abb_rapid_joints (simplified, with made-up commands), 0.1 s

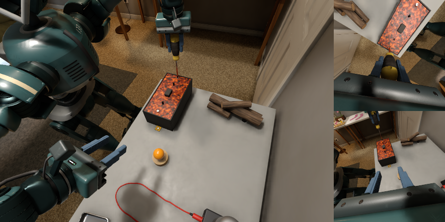R joints 70 93 -56 112 -38 71 -57, 379 -298 261, 22 79 -57, 96 -28 -1, 46. L joints 118 31 -100 93 -65 94 -22, 453 117 248, 0 0 -100, -99 -11 0, 33. Torso joints 305. Base. Camera 587 -409 628, -22 52 -82, 97 23 -11
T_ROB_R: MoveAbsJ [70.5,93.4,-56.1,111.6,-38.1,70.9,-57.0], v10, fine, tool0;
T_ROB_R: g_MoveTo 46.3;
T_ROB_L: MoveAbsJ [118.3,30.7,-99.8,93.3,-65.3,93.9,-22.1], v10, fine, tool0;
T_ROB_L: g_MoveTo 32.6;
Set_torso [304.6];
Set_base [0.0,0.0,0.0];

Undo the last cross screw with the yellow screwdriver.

T_ROB_R: MoveAbsJ [70.5,93.3,-56.0,111.6,-38.1,71.0,-56.9], v10, fine, tool0;
T_ROB_L: MoveAbsJ [121.0,29.9,-103.6,93.2,-62.8,91.9,7.9], v200, fine, tool0;
T_ROB_L: g_MoveTo 0.0;
Set_base [-0.1,0.1,0.0];
